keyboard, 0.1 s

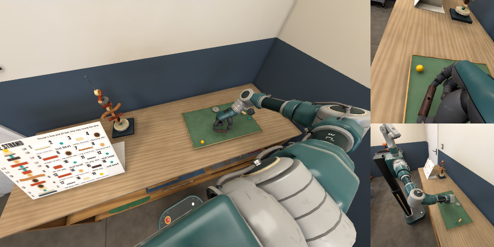R 205 606 380, -3 93 -37, -100 0 8, 36, tips 15 12 124, 15 81 126, 7 43 68, -10 41 60, -21 40 54. Base. Head -28 55. Camera 689, 0 82 58, 100 0 0

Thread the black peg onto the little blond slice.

> a20 r13 w3 e1 x15
